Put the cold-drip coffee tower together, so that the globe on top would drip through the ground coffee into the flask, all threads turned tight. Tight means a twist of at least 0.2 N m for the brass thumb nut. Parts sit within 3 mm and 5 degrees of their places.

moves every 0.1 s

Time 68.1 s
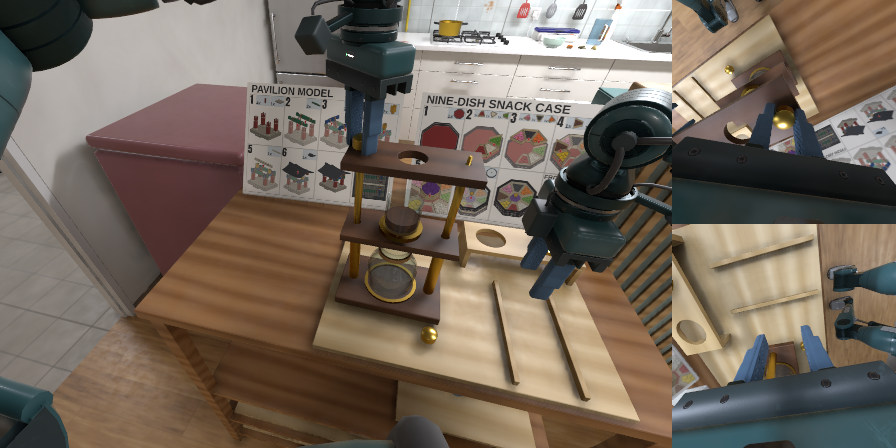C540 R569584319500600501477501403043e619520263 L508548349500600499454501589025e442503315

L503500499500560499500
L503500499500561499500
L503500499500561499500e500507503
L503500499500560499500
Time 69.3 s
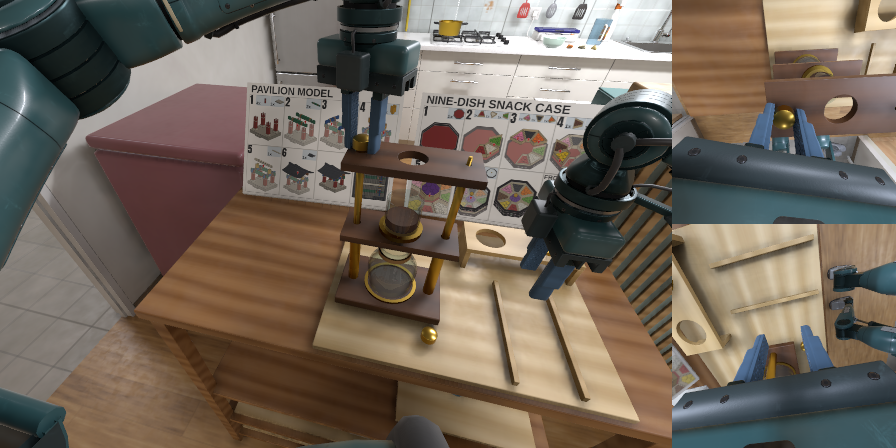C540 R569584319500600501477501403043e619520263 L508548349501600499581499442025e442514320

L503499499500513500511
hold
hold
L500500499
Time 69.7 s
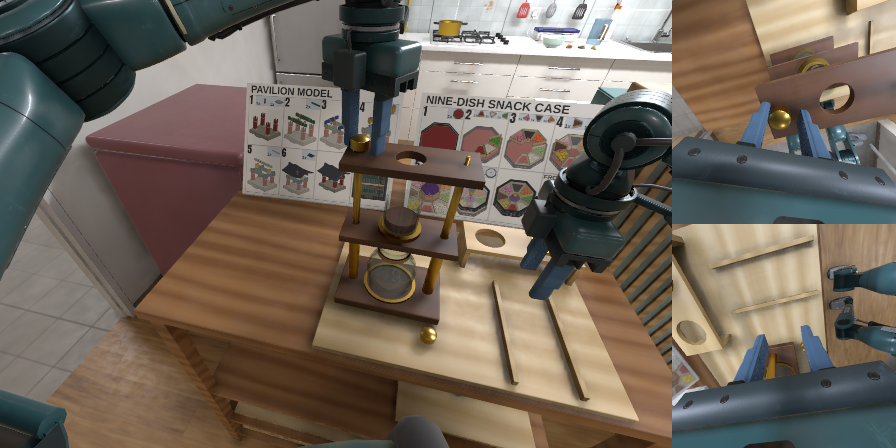C540 R569584319500600501477501403043e618520263 L509548349501600499574498433036e443514320

L500500499500496500500
L500500500500475500500
L500501500500453500500
L499500500500442499500e498491496
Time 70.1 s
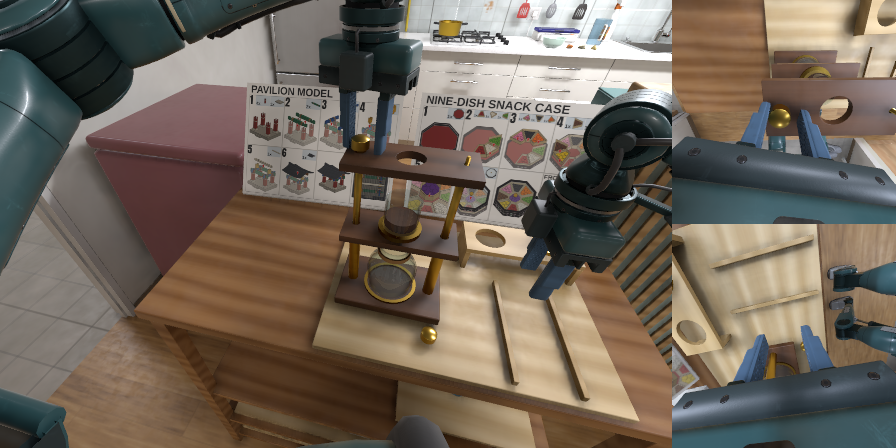C540 R569584319500600501477501403043e618520263 L509548349501600499589499453036e442513320

L499500500499440499500
L500500500499440500500
L501500500499440500500
L500500500500440500500
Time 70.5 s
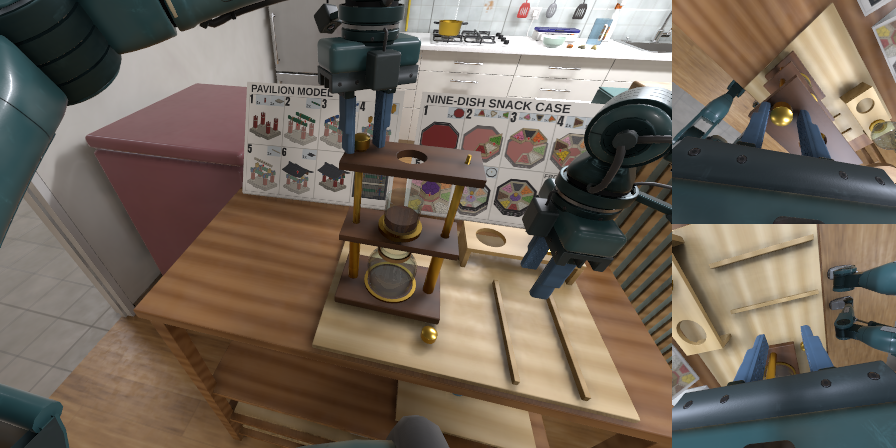C540 R569583319500600501477501403043e618520263 L509548349501600499592500539036e442509318

L499500500500440500500e498490495
L499500500500440500500
L500500500499440499500
L500501500499440499500
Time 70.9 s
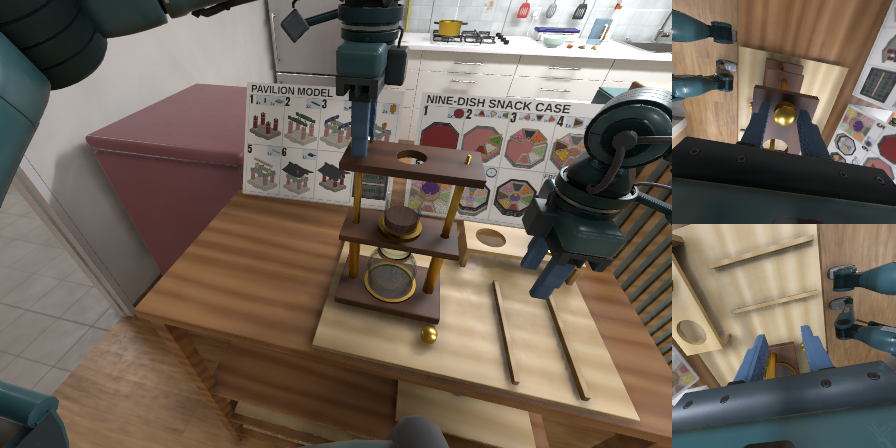C540 R569584319500600501477501403043e618520263 L509548349501600499516501599036e442506317

L500500501500440500500e501489494
L500500500500440500500
L500499500500440500500
L499500500499440500500
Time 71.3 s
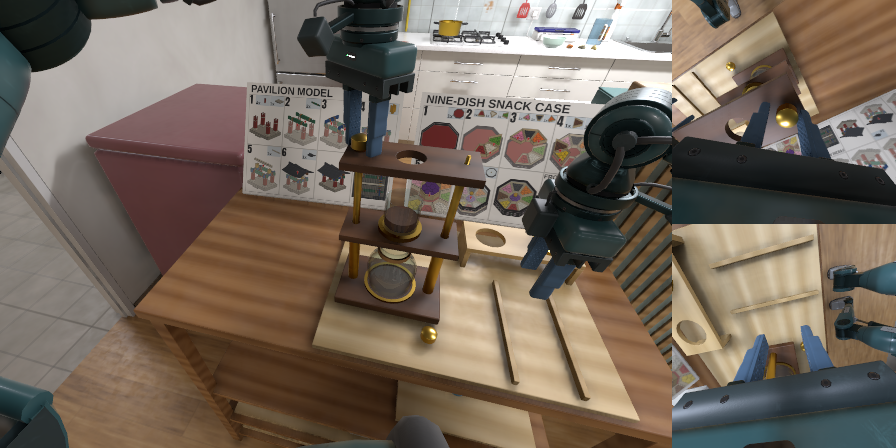C540 R569584319500600501477501403043e618520263 L509548349501600499433501574036e442502314

L500500500499440500500e503489493
L500500500500440500500
L500500500500440500500
L499500500499440500500
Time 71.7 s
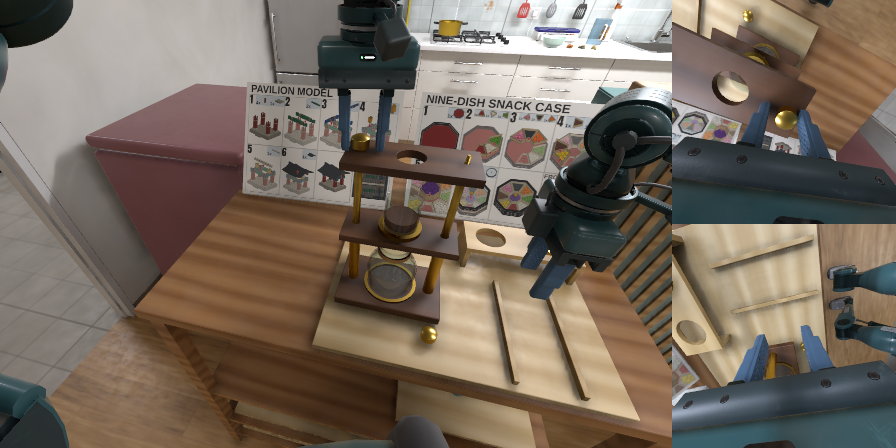C540 R569584319500600501477501403043e618520263 L509548349501600499400501494036e443497311

L499500500499440500500
L500500500500439500500e505487490
L500500500500440500500
L500500500499440500500
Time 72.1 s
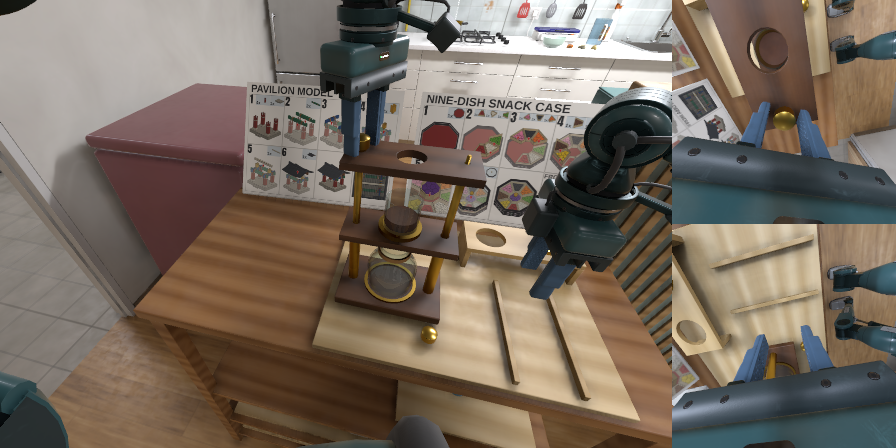C540 R569584319500600501477501403043e618520263 L509547349501600499442500418036e445492308

L499500500499440500500
L499500501500440501500
L500500500500444501500
L500500500500465500500
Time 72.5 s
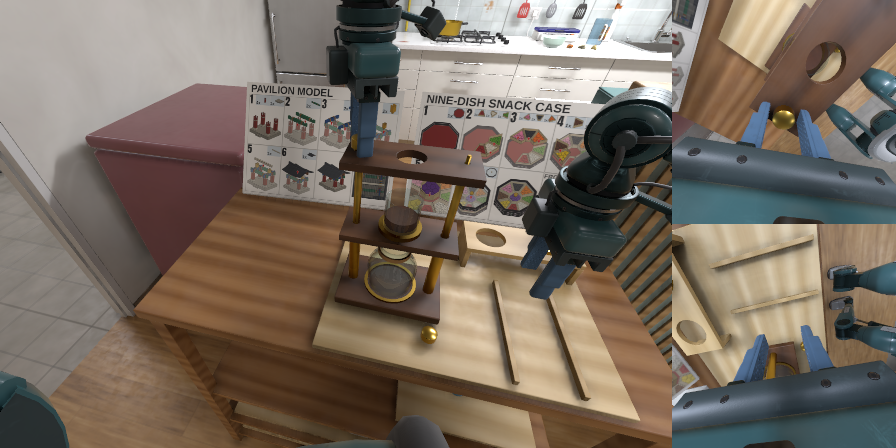C540 R569584319500600501477501403043e618520263 L509548349501600499516499401036e449488304

L500500500500487500500
hold
hold
L499500500
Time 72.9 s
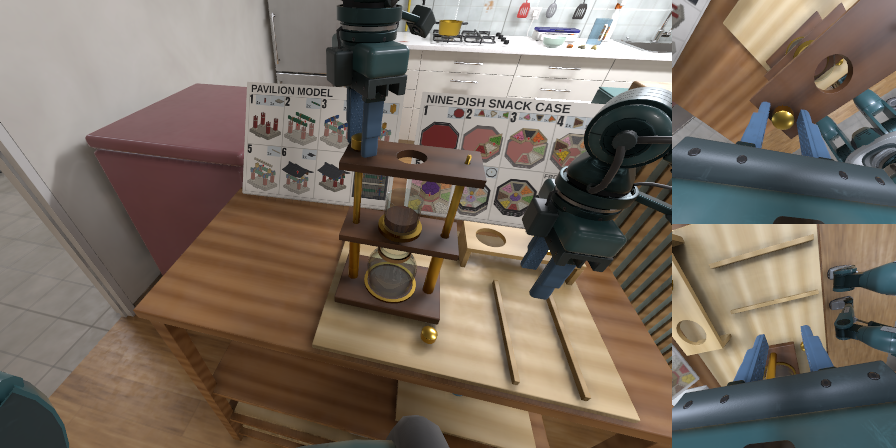C540 R569584319500600501477501403043e618520263 L509547349501600499537499407036e449487303

L499500501500501500464
hold
hold
hold
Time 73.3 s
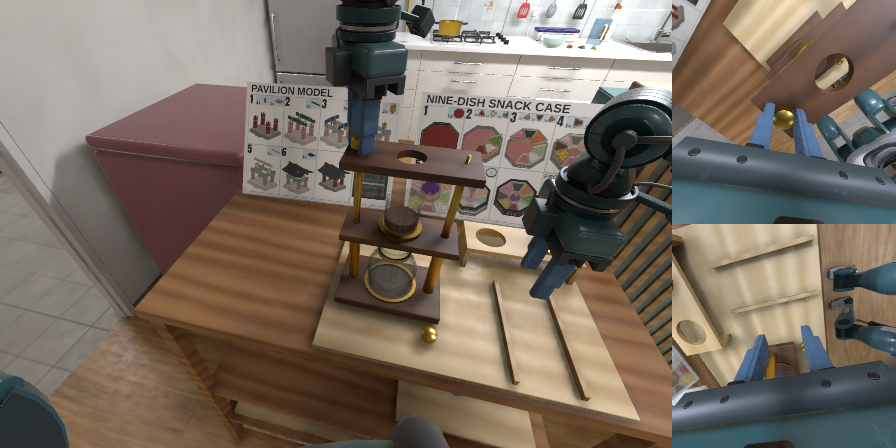C540 R569584319500600501477501403043e618520263 L509547349501600499536499407025e449488303

L500500500500504500500e501498499
L500500500500524500500e498502503
L500500500500547500500
L500500500500558500500
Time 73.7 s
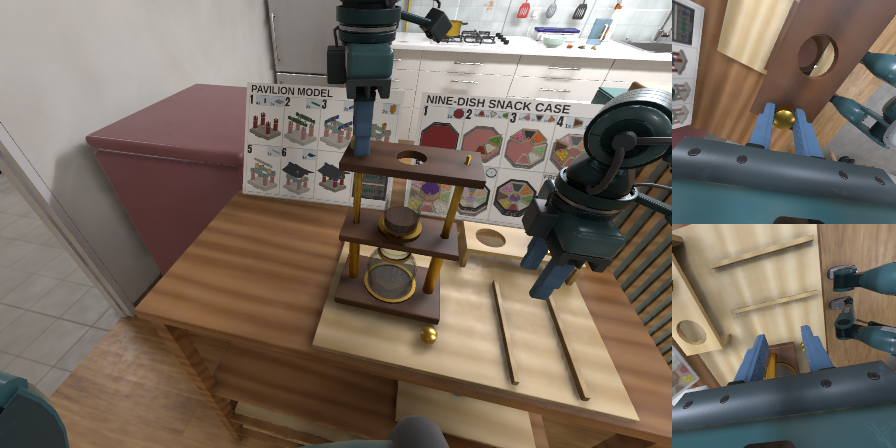C540 R569584319500600501477501403043e618520263 L509548349501600499490499400025e448489305

L501500500500560500500
L501500500500560499500
L501500500500560499500e495510508
L501500500500560500500
